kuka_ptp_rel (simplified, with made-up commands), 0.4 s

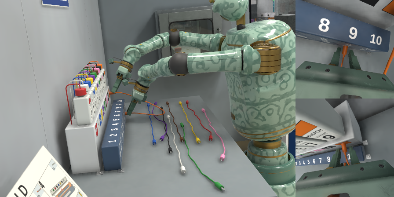R joints 117 37 -112 81 -97 50 -144, 699 -185 144, 51 30 -80, 1 -94 -35, 26. L joints 104 -12 -109 58 -128 71 -118, 631 -120 49, 51 -10 -86, -1 -99 10, 26. Torso joints 235. Base. Camera 552 1420 504, -1 -97 -25, -100 3 -9

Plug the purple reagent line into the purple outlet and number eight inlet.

R: PTP_REL {A1 7.46, A2 4.19, A3 -4.01, A4 8.37, A5 -3.41, A6 3.48, A7 8.41}
L: PTP_REL {A1 8.81, A2 3.87, A3 1.19, A4 13.54, A5 0.46, A6 8.09, A7 6.59}
SET_torso({t1 1.3})
